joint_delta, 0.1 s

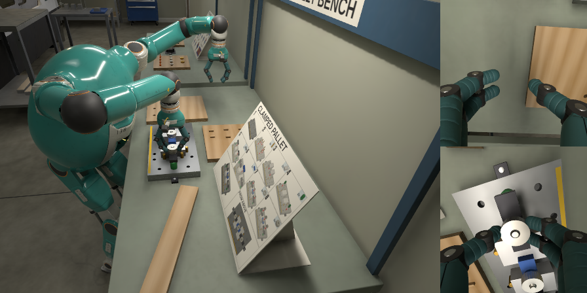R joints 118 65 -82 123 103 -82 -109, 398 -116 92, 0 0 -100, -98 -22 0, 27, tips 0 -22 145, 12 22 146, -12 22 146. L joints 92 96 -48 113 -71 102 -109, 418 345 176, -1 0 -100, -90 -44 1, 36, tips 0 28 146, 12 -26 146, -12 -26 147. Torso joints 417. Base. Camera 769 -869 663, -21 80 -56, 96 28 3

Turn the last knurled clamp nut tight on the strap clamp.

R530509473506511516786485t500519493i500486496m500486496 L506502504500503504501501t500500500i500500500m500500500 T497 B500500500
